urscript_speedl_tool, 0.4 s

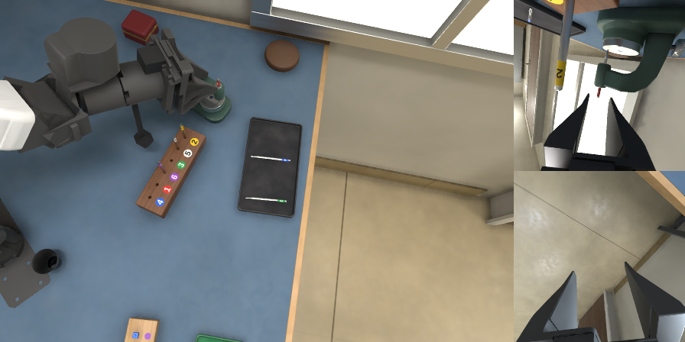R 265 493 -181, 0 100 3, -55 -2 84, 75. L -44 498 323, 84 25 47, -49 1 87, 30. Camera 1372, 8 94 32, 100 -8 0

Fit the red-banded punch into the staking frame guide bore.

speedl(in_tool([0.000, 0.000, 0.000, 0.00, 0.00, 0.00]), a=5) # right
rq_move(0) # right
speedl(in_tool([-0.057, 0.002, -0.106, 0.00, -0.01, 0.00]), a=5) # left
rq_move(151) # left
